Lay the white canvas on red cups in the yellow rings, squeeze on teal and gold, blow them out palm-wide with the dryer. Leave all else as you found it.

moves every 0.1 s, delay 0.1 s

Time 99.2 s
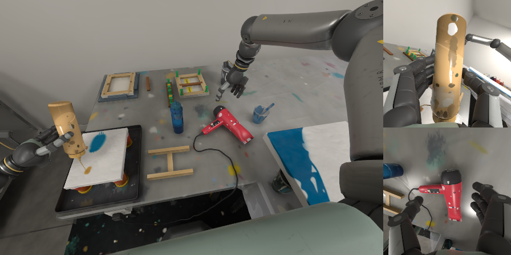C551 R545618398483599501584514552100t500440645i523558647m500558647r477558647e581526326 L398599326575486564554458427048t500534644i523470646m500469646r477472646e354560217

L502498504
L502498504
L502498504
L502498504
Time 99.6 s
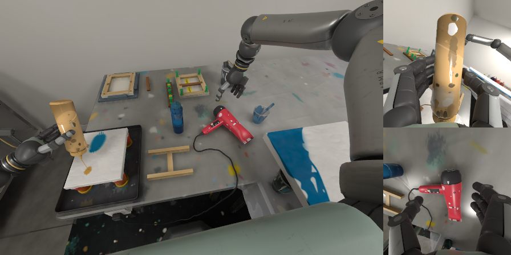C551 R545618398483599501584514552100t500440645i523558647m500558647r477558647e581526326 L398599328575486564554458427047t500534644i523470647m500469646r477472646e354560219

L501498503
L501498503
L502498504
L502498504
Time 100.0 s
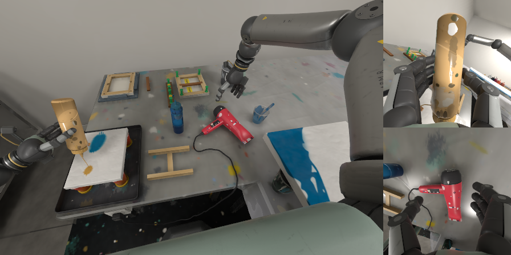C551 R545618398483599501584514553100t500440645i523558647m500558647r477558647e581526326 L398599330575486564554458427047t500534644i523470647m500469646r477472646e354561220

L502499504
L502499503
L502498503
L501498503
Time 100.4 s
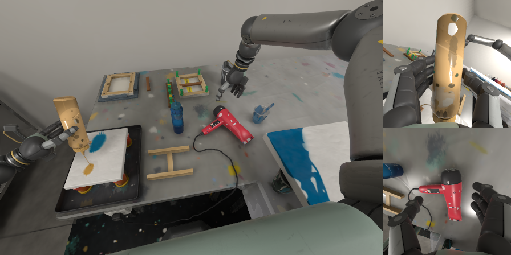C551 R545618398483599501584514552100t500440645i523558647m500558647r477558647e581526326 L399599332575486564554458427047t500534644i523470647m500469646r477472646e354561222

L501498504
L502498504
L502498504
L502498503
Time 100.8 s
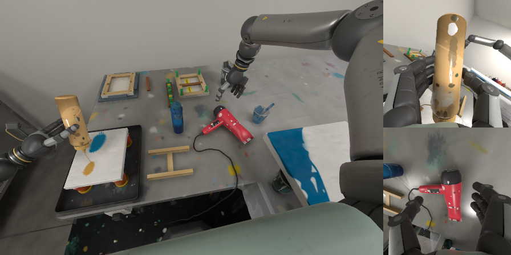C551 R545618398483599501584514552100t500440645i523558647m500558647r477558647e581526326 L399599334575486564554458427047t500534644i523470647m500469646r477472646e354562223

L502499503
L502498503
L501498504
L501498504
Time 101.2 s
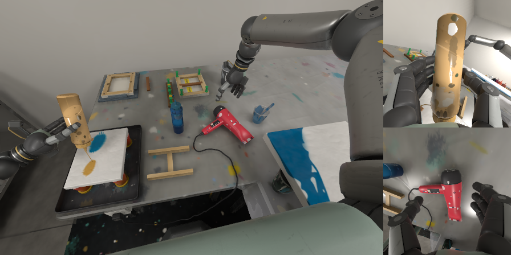C551 R545618398483599501584514553100t500440645i523558647m500558647r477558647e581526326 L399599336575486564554458427047t500534644i523470647m500469646r477472646e354562225

L502498504
L502498504
L502498503
L501498503
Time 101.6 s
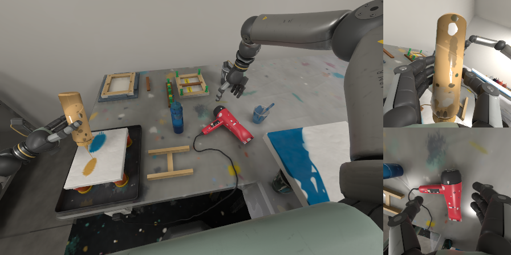C551 R545618398483599501584514552100t500440645i523558647m500558647r477558647e581526326 L399599338575486564554458427047t500534644i523470647m500469646r477472646e354563227

L501498503
L502498503
L502499502
hold
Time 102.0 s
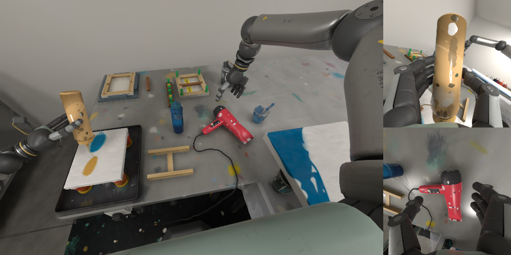C551 R545618398483599501584514552100t500440645i523558647m500558647r477558647e581526326 L399599340575486564554458427047t500534644i523470647m500469646r477472646e354563228

hold
hold
hold
hold
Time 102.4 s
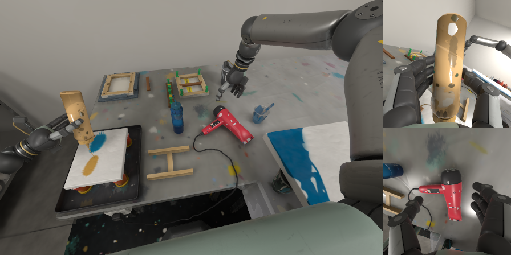C551 R545618398483599501584514553100t500440645i523558647m500558647r477558647e581526326 L399600340575486564554458427047t500534644i523470647m500469646r477472646e354563228

hold
L501497499t500482496i500512497m500511497r500511497
L501496499t500486498i500510498m500509498r500509498
Lt500488498i500509498m500508498r500508498
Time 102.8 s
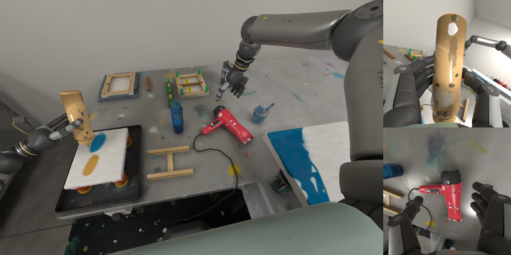C551 R545618398483599501584514552100t500440645i523558647m500558647r477558647e581526326 L399599340575486564554458427048t500534644i523470646m500469646r477472646e354563228

L501497500499500500500t500490499i500508499m500507499
L499498502496501497500t500490499i500507499r500506499
L497497505493502494500t500491499m500506499
L495498509488502490500t500491499i500506499r500505499
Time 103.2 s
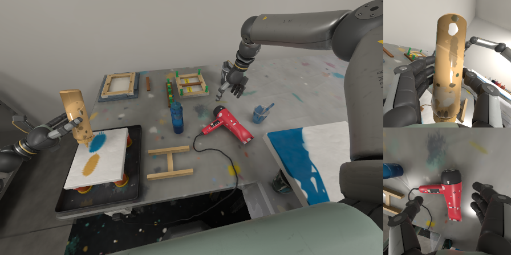C551 R545618398483599501584514552100t500440645i523558647m500558647r477558647e581526326 L398599341576486564552454428049t500536645i523470647m500469646r477472646e354563229

L493496512484503487500m500505499
L491496512481503484500t500492499
L491496511479504482500
L492496507478504482500r500505499e502503511
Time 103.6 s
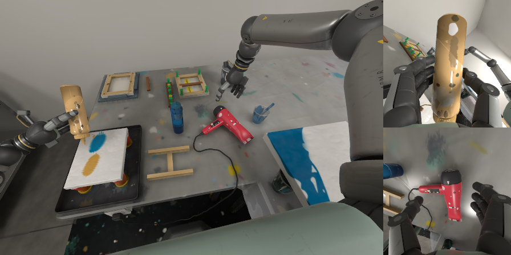C551 R545618398483599501584514553100t500440645i523558647m500558647r477558647e581526326 L395598346576486564536427442050t500536645i523470647m500469646r477472646e355565232

L494495502478504482500
L497494495477504481500i500505499
L501495487477504481500
L504495479478504481500
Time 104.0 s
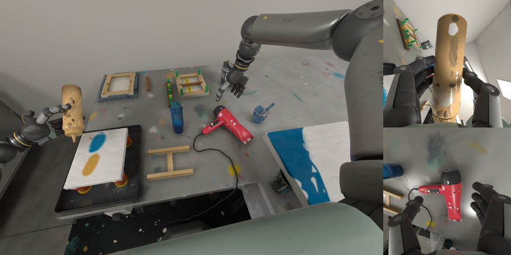C551 R545617398483599501584514552100t500440645i523558647m500558647r477558647e581526326 L392597346576486564509405469050t500536645i523469647m500468646r477472646e355565233

L507494473478503481500t500493499i500506499
L510496474478503482500
L515498480478502482500
L526504496477497483500
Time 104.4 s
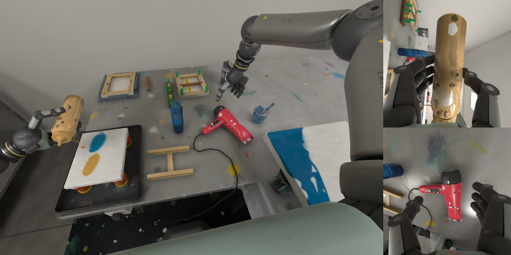C551 R545617398483599501584514552100t500440645i523558647m500558647r477558647e581526326 L395595336575487565480402502050t500536645i523469647m500468646r477472646e354562223

L536508511477493485500
L542511518476491486500
L542511519476491487500
L542511519475490487500
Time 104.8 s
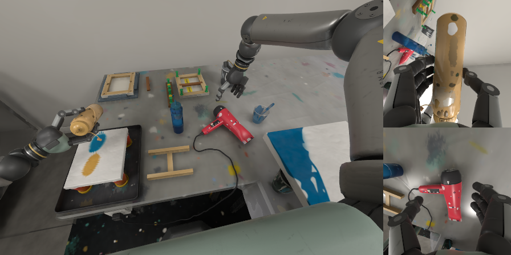C551 R545617398483599501584514552100t500440645i523558647m500558647r477558647e581526326 L410600341565496576457416532050t500536645i523469647m500468646r477472646e354561220

L541511520476490487500
L541511520476490486500
L542512520476490486500e503507535
L541514520478489486500
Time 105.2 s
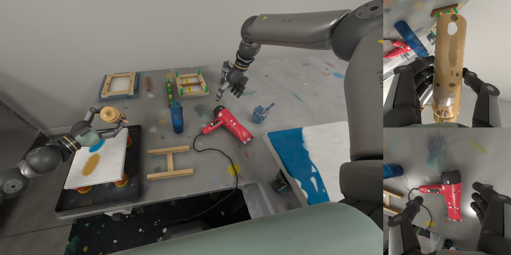C551 R545617398483599501584514552100t500440645i523558647m500558647r477558647e581526326 L427606350554513583435443551050t500536645i523469647m500468646r477472646e354564228

L540516519478487486500
L538520517479485485500
L535520517482484485500
L532521515484485487500
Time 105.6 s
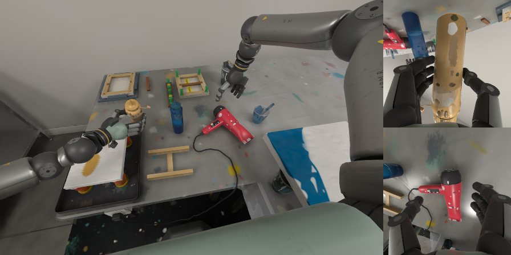C551 R545618398483599501584514553100t500440645i523558647m500558647r477558647e581526326 L444615359541529586416477548050t500536645i523469647m500469646r477472646e358569246

L526519513487488489500
L521519513490491492500
L514521514494494495500
L511522514497497497500e515511521
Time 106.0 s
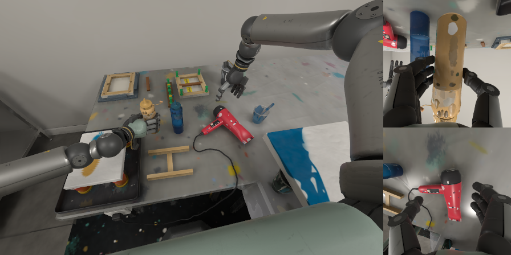C551 R545618398483599501584514552100t500440645i523558647m500558647r477558647e581526326 L454625365532540586407497536050t500536645i523469647m500469646r477472646e365577261

L507522513
L504518511
L503515507
L502512503
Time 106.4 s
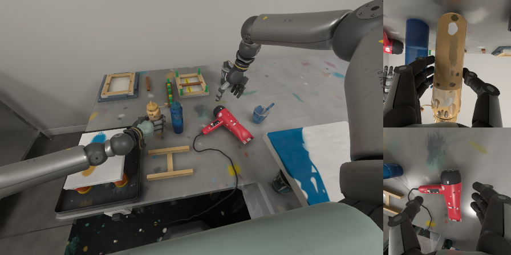C551 R545618398483599501584514552100t500440645i523558647m500558647r477558647e581526326 L457634371531541586406500534050t500536645i523469647m500469646r477472646e371582268

L500511500t500494499i500504499m500503499r500503499
L500505499t500498500i500501500m500501500r500501500
Lt500501500i500499500m500499500r500499500
hold
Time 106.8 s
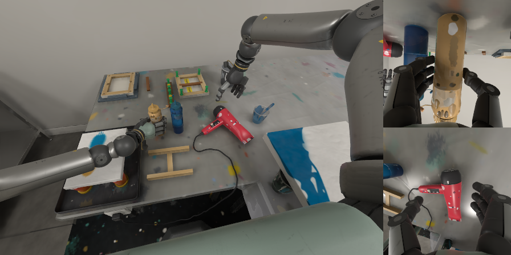C551 R545618398483599501584514552100t500440645i523558647m500558647r477558647e581526326 L457638372531540586406500534051t500537645i523469647m500468647r477472646e373584269

Lt500501500i500499500m500499500r500499500
Lt500501500i500499500m500499500r500499500
Lt500503500i500497500m500497500r500497500
Lt500507500i500492500m500493500r500491500
Lt500510499i500489500m500491500r500487500
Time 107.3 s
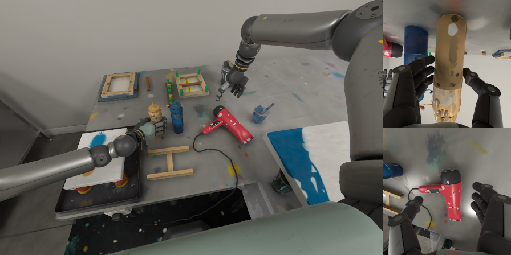C551 R545618398483599501584514553100t500440645i523558647m500558647r477558647e581526326 L457638372531541586406500534056t500540645i523467647m500466647r477469647e373584269

Lt500508499m500492500
Lt500503500i500495500
Lt500499500
hold
Lt500498500
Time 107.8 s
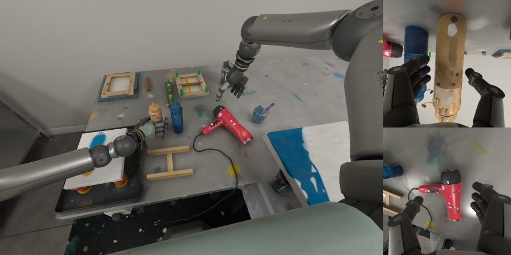C551 R545618398483599501584514552100t500440645i523558647m500558647r477558647e581526326 L457638372531541586406500534071t500546645i523457647m500457647r477458647e373584269

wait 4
L499500499
hold
hold
hold
R501508498 L496494488t500503500i500496500m500496500r500496500
R502518497 L492488477t500505500i500494500m500494500r500493500
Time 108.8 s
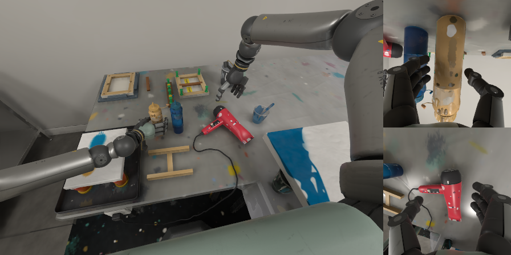C551 R545618398483599501584514553100t500440645i523558647m500558647r477558647e581526326 L457638372531541586406500534070t500545645i523457647m500457647r477458646e373584269

R504526496500501500500 L489484469500500501500t500505500r500494500
R504527497 L490482469500500503500t500501500i500499500m500499500r500499500
R504526497500501500500 L493481479501502508500t500503500i500498500m500498500r500498500
R502520497 L497481490502505515500t500506500i500495500m500495500r500495500e494482500
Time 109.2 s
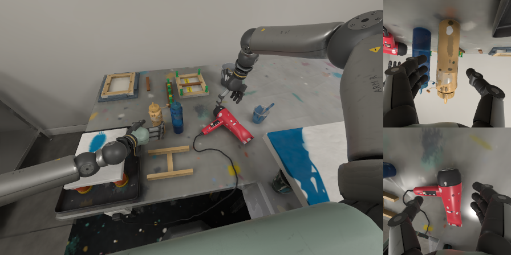C551 R546628397483599501584514552100t500440645i523558647m500558647r477558647e582532327 L453633361530541586406498534079t500549645i523452647m500452647r477452647e366581260

R501510499 L500480497502507522500
R501503499 L500477498502509526500
L498474498502512528500t500502500
L495474496501514529500
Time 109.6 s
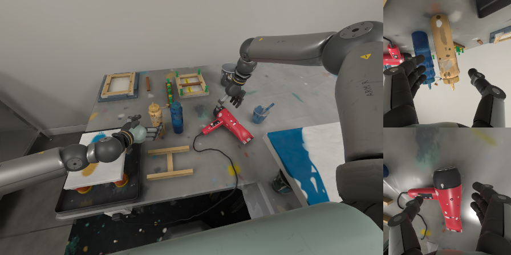C551 R547634397483599501585514551100t500440645i523558647m500558647r477558647e583535328 L452624358526547584415469543088t500554645i523448647m500448647r477448647e364572261

L492473495499517528500
L489474494497519527500e499463507
L487476493496520527500e501462506
L486476492495521527500e501466507
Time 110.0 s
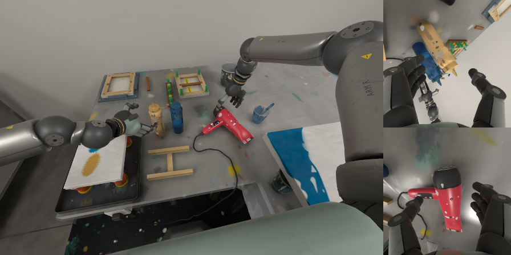C551 R547634397483599501585514551100t500440645i523558647m500558647r477558647e583535328 L449613356524557578448440560089t500554645i523448647m500448647r477447647e363559264

L486476492495521527500e504470506
L487476492496521527500e506472508
L488476493496521527500e509470510
L488476493496521527500
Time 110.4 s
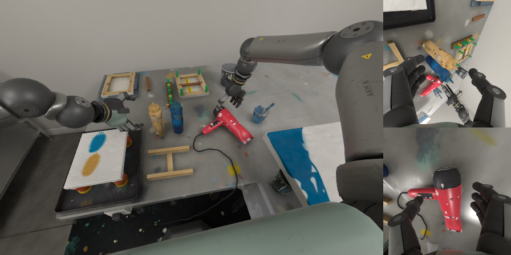C551 R547634397483599501585514551100t500440645i523558647m500558647r477558647e583535328 L442603353521571567496432573089t500554645i523448647m500448647r477447647e364545265

L488476492495520527500
L489475492496520526500
L489475492496521526500e516462507
L489477492496520526500e519452502
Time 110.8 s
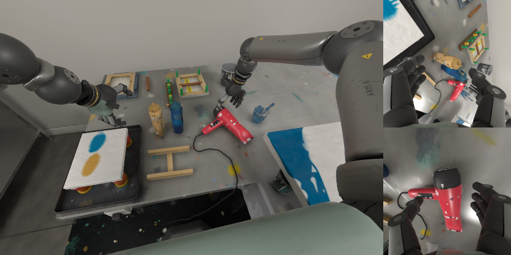C551 R547633397483599501585514551100t500440645i523558647m500558647r477558647e583535328 L437592350510581558545445570089t500554645i523448647m500448647r477447647e368532269

L488476492496520526500e522448497
L488477492496521527500e525449494
L488476492496521527500e528450491
L488477492496520526500e529453488
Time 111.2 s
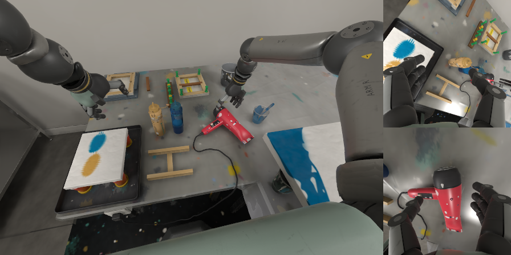C551 R547634397483599501585514551100t500440645i523558647m500558647r477558647e583535328 L431583347494585552581474552089t500554645i523448647m500448647r477447647e377511267

L489478492497519524500e525465490
L489479492497518523500
L490482493497516520500e516482495
L492486494497513517500e517480492
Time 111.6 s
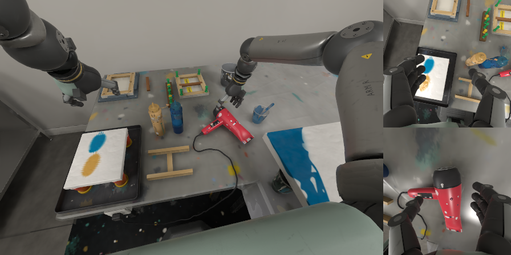C551 R547634397483599501585514551100t500440645i523558647m500558647r477558647e582535328 L426573344478582552596510525089t500554645i523448647m500448647r477447647e387495262

L494489495498510513500e515484493
L496492496499507509500
L498495498
hold
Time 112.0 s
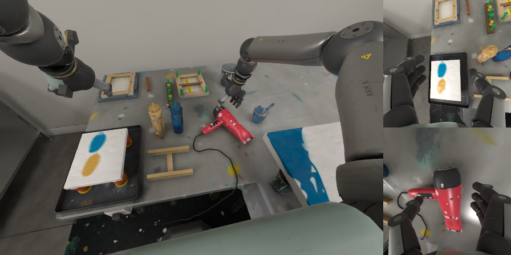C551 R547634397483599501585514551100t500440645i523558647m500558647r477558647e582535328 L423568342470579554595530509089t500554645i523448647m500448647r477447647e392488258

L500500499500500500500
hold
L500499498
hold
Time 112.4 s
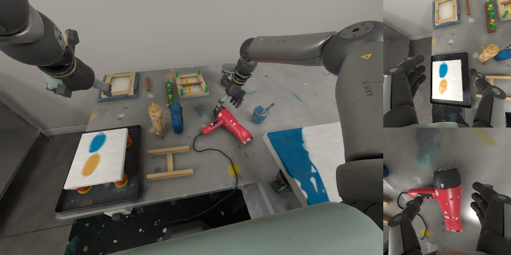C551 R547634397483599501585514551100t500440645i523558647m500558647r477558647e583535328 L423568342469578554595531509089t500554645i523448647m500448647r477447647e392488258

hold
hold
R499508499500501500500
R499516499
R498520499499501500500
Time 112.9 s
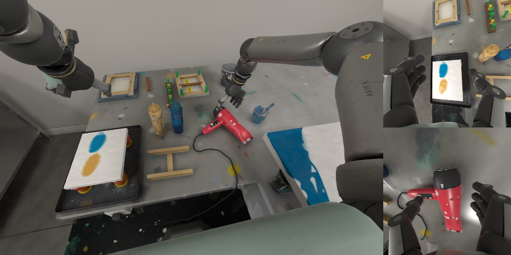C551 R547635397483599501585514551100t500440645i523558647m500558647r477558647e582536328 L423568342469578554595531509089t500554645i523448647m500448647r477447647e392488258

R497519499
R497520499
R497519499
R497517498
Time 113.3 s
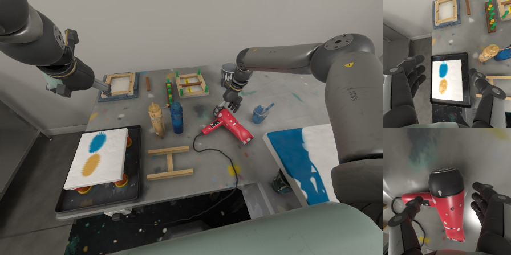C551 R546644397483599500585515550100t500440645i523558647m500558647r477558647e580541330 L423568342469578554595531509089t500554645i523448647m500448647r477447647e392488258

R497513498
R499507499
hold
hold
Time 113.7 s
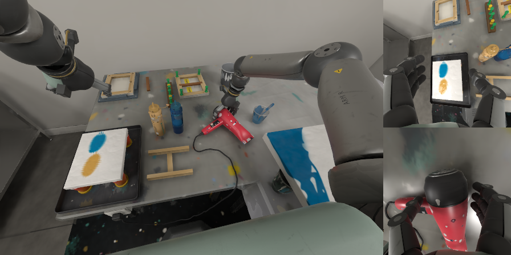C551 R545650397483599500585514550100t500440645i523558647m500558647r477558647e579545330 L423568342469578554595531509089t500554645i523448647m500448647r477447647e392488258

Rt500502500i500499500m500499500r500499500
Rt500505500i500496500m500496500r500496500
hold
Ri500496500m500496500r500495500
Ri500495500m500496500r500495500
Rt500502500m500496500r500495500
Rt500502500i500495500m500496500r500495500
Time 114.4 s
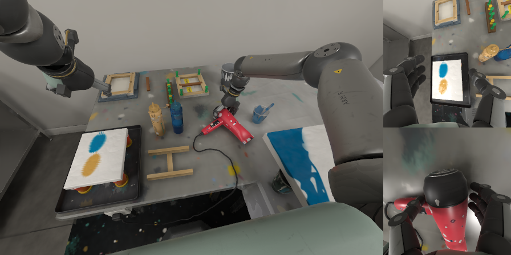C551 R545650397483599501585514550091t500445645i523552647m500553647r477552647e579545330 L423568342469578554595531509089t500554645i523448647m500448647r477447647e392488258

Rt500503500i500495500m500496500r500495500
Rt500503500i500495500m500496500r500495500
Rt500504500i500495500m500496500r500495500
Rt500504500i500495500m500495500r500495500
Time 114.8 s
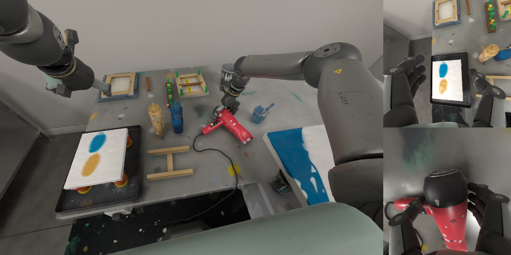C551 R545650397483599501585514550084t500447645i523547647m500549647r477546647e579545330 L423568342469578554595531509089t500554645i523448647m500448647r477447647e392488258

Rt500504500i500495500m500495500r500495500
Rt500504500i500495500m500495500r500501500
Rt500504500i500499500m500495500
Rt500499500i500501500m500495500
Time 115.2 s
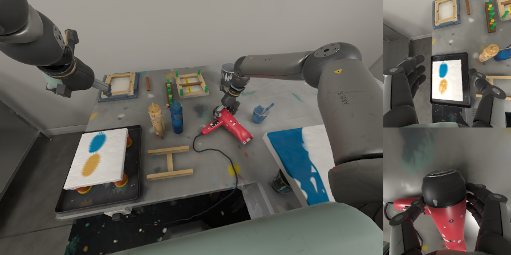C551 R545650397483599501585514550075t500450645i523543647m500543647r477545647e579545330 L423568342469578554595531509089t500554645i523448647m500448647r477447647e392488258

Rt500506500i500497500m500498500r500497500
Rt500519498i500490499m500492499r500489499
Rt500532495i500484498m500485498r500483498
Rt500534494i500482498m500483498r500483498
Rt500535493i500481497m500481497r500482498
Rt500534493i500480497
hold
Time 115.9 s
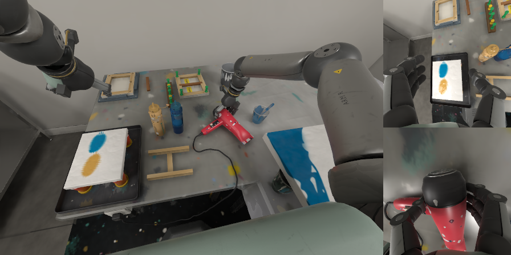C551 R545650397483599500585515550071t500453645i523542646m500542647r477542646e579545330 L423568342469578554595531509089t500554645i523448647m500448647r477447647e392488258

hold
R499491499
R499482498
R496470496501499501500
R493462493502498502500
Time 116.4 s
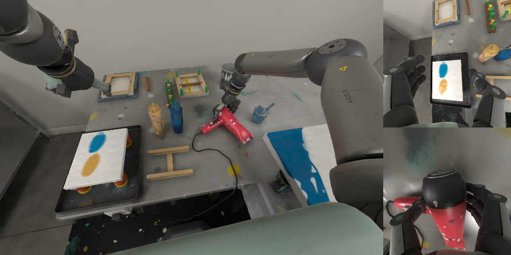C551 R545646396483599501585514550071t500453645i523541646m500542647r477542647e580543330 L423568342469578554595531509089t500554645i523448647m500448647r477447647e392488257

R490458489502497504500
R487457484503496506500
R481460477504494509500
R475463470506492511500
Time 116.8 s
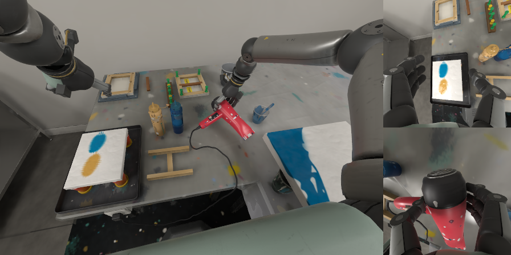C551 R539629391475597505581518556071t500453645i523541646m500542647r477542647e588533325 L423568342469578554595531509089t500554645i523448647m500448647r477447647e392488258

R472466467506491512500
R469466467506491513500
R467467472506493512500
R463466477506494511500
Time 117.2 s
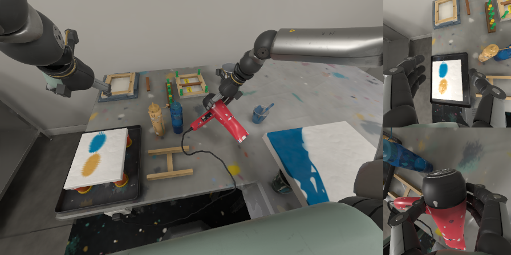C551 R526615378458590510569525568071t500453645i523541646m500542647r477542647e603529316 L423568342469578554595531509089t500554645i523448647m500448647r477447647e392488258

R459467485504496509500
R456468492503499507500 L501500499
R452469499503502506500 L512502501
R454472505502504504500 L526505503
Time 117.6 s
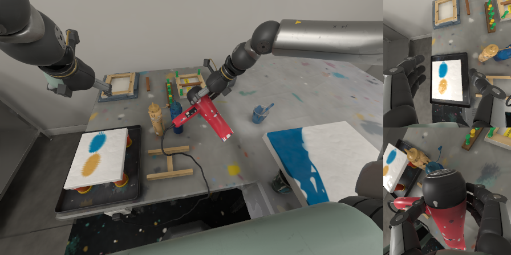C551 R507602373447583515563527573071t500453645i523541646m500542647r477542647e605528315 L424568342469578554595531509089t500554645i523448647m500448647r477447647e392488258

R455472508501505503500e465486515 L541507506
R456473508501505502500e464485513 L550509507
R464477506501504502500e469489511 L552509507e548494527
R472482504500503502500 L551509506e554490519
